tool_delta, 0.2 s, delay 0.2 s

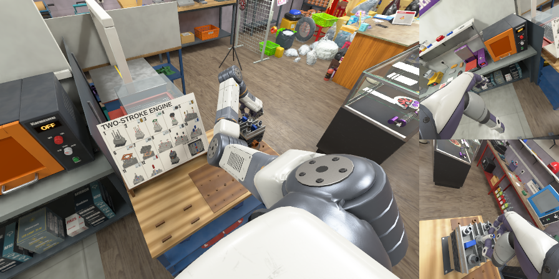R 184 553 648, 0 100 0, 98 0 -20, 3, tips 18 34 106, 18 60 108, 7 45 62, -10 43 55, -23 42 50. L -575 311 -157, 12 98 12, 70 0 -71, 96, tips 15 12 123, 21 -106 124, 4 -106 125, -13 -107 122, -28 -104 102. Base. Head -44 47. Camera 825, 0 73 68, 100 0 0

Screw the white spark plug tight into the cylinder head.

R501503500500500408504t500497500i499504500m500499509r500499507l502497506 L500500500 B500500500
